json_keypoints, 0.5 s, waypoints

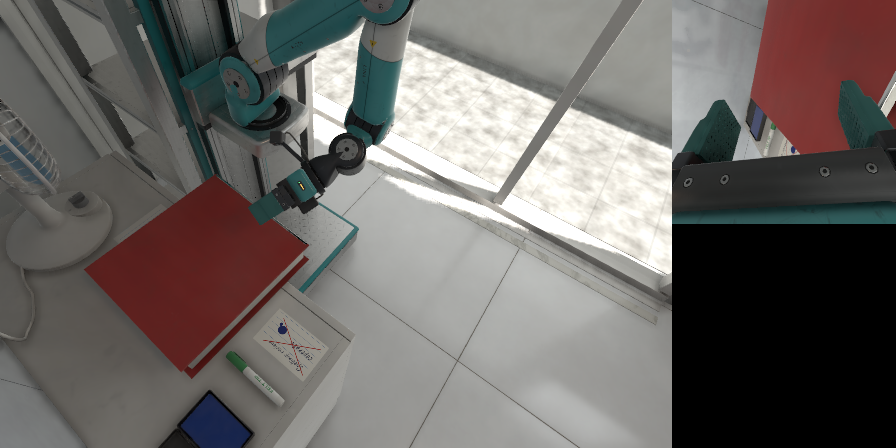R 421 -289 149, -40 -84 -37, -44 53 -73, 94. Camera 758 -535 693, -32 46 -83, 79 61 3
{"arm": {"points": [468.7, -188.5, 193.3, 445.7, -319.3, 190.6, 395.8, -259.2, 107.6]}}

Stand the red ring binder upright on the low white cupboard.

{"arm": {"points": [480.0, -109.6, 103.2, 464.2, -234.2, 146.5, 457.7, -220.5, 33.5]}}
